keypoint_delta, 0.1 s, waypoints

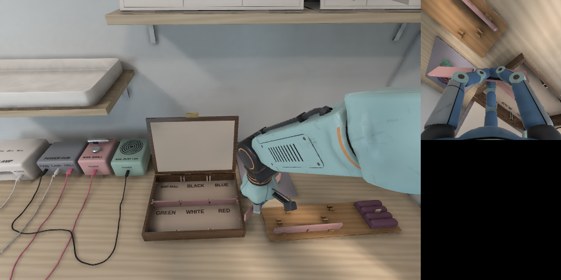R 142 523 342, 16 98 15, -96 19 -21, 1, tips 0 -8 145, 6 0 145, -9 6 147. Base. Head -8 40. Camera 1407, 0 64 77, 100 0 0

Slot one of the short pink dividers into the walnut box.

R468501501500498516482502498t500515492i479491485m524485483 B501500500 E500499
